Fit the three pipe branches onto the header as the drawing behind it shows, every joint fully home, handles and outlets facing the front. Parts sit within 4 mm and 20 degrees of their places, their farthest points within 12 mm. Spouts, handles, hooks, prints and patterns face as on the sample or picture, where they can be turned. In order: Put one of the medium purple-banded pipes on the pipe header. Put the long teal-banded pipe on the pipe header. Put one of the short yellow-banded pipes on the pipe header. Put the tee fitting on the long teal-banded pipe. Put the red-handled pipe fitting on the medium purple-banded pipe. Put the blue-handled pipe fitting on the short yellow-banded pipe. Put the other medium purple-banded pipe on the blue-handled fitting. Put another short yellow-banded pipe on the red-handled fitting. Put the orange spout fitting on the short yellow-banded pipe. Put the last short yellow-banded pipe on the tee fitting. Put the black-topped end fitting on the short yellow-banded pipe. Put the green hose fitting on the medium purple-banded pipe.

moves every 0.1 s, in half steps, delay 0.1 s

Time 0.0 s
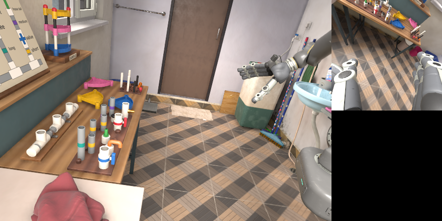C525 R610567510427567516486463592152t500408676i530590678m500590678r470590678e656470415

hold
B503500500
B512500500
B525500500
B537500500
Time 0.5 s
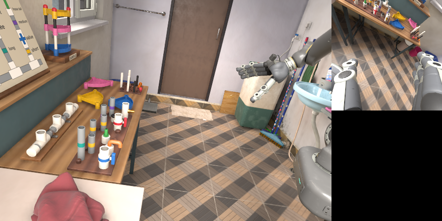C525 R608567512427566516486462592152t500408676i530590678m500590678r470590678e654470416

B546500499
B553500499
B558500499
B562500500
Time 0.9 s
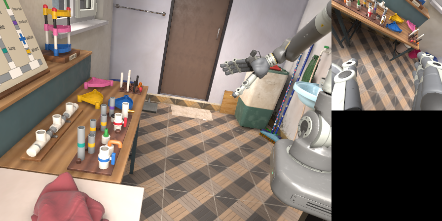C525 R587567520427567516486463592152t500408676i530590678m500590678r470590678e636470424

B563500500
B561500500
B556500499
B550500499
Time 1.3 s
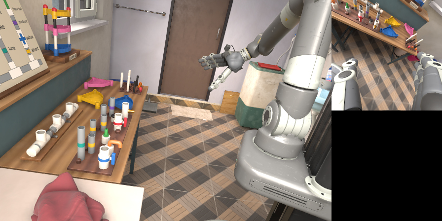C525 R562567531427567516486463592152t500408676i530590678m500590678r470590678e611470434

B541500500
B531500500
B519500500
B507500500
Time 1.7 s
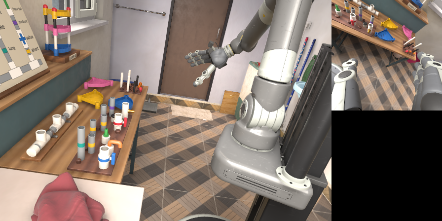C525 R546567537427567516486463592152t500408676i530590678m500590678r470590678e593470441

hold
hold
hold
hold
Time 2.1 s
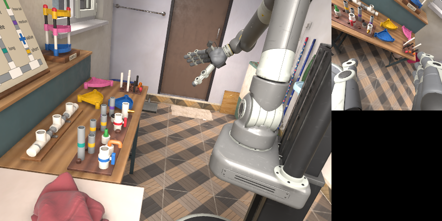C525 R546567537427567516486463592152t500408676i530590678m500590678r470590678e591470442

hold
hold
Ri500506497r500506497
Ri500517492r500517492
Ri500522488r500522488
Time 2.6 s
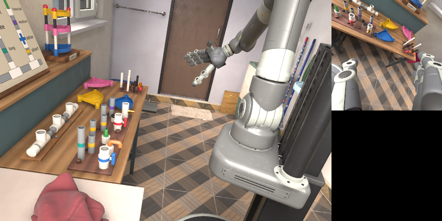C525 R546567537427567516486463592152t500408676i530593677m500590678r470593677e591470442

Ri500522487r500522487
Ri500517488r500517488
Ri500513490r500513490
hold
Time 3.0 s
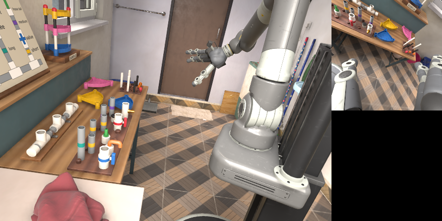C525 R546567537427567516486463592152t500407676i530620661m500590678r470620661e591470442

hold
R489500490t500504500m500496500
R476502476497502499500t500512500m500488500
R462504460497502497500
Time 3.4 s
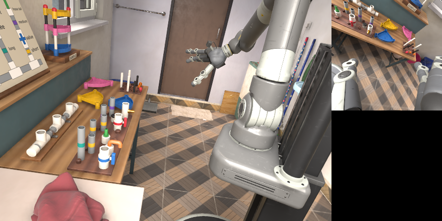C525 R545567537427567516486463592152t500408676i530623658m500589678r470623658e591470441

R450504448495504498500t500510499m500490499
R437504438492504497500t500508499m500490499
R431506430492504497500t500507500m500489500
R428506427492506497500t500507500m500488500
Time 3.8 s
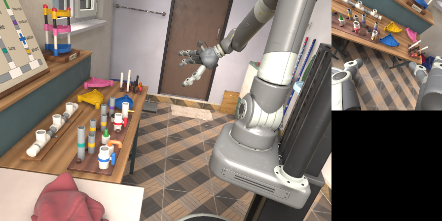C525 R532569524429569515488468594125t500423676i530624658m500572678r470624658e590469431

R428506427489506496500t500507500m500487500
R428506427489506494500t500507500m500488500
R429508429489506496500t500508500m500495500
R428506427489506496500t500508499m500495500e495504460
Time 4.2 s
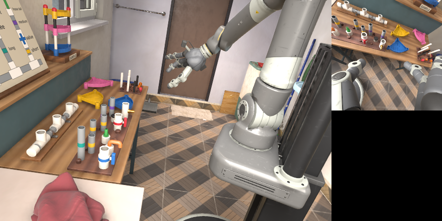C525 R518570509432572513492475596105t500430676i530624658m500558678r470624658e589469419

R428506427489506496500t500509499m500496500e494504463
R428506427489506496500t500509500
R430506428488506497500t500501500i500501499m500495500r500501499
R429506429488506497500t500509500i500498501m500480498r500498501
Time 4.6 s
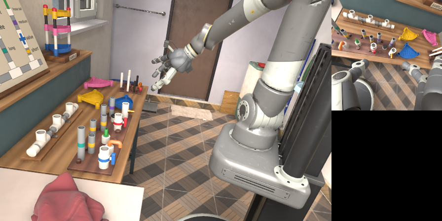C525 R500572491436576510497484599090t500440676i530624658m500553678r470624658e589470411

R428506427489506496500t500503500i500501499m500501500r500501499
R428506427489506496500t500504500m500505500
R431506430490506498500i500503497m500510501r500503497e487500499
R437506438493504499500i500505496r500505496
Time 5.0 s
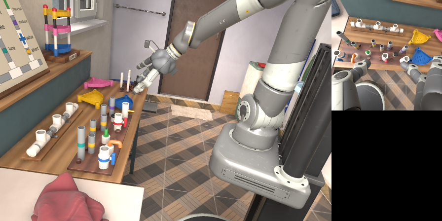C525 R486574477439579508501491600082t500444676i530621660m500549678r470621660e588470410

R447504447495502498500t500501500
R463502462496502500500
R476502476
R488500488
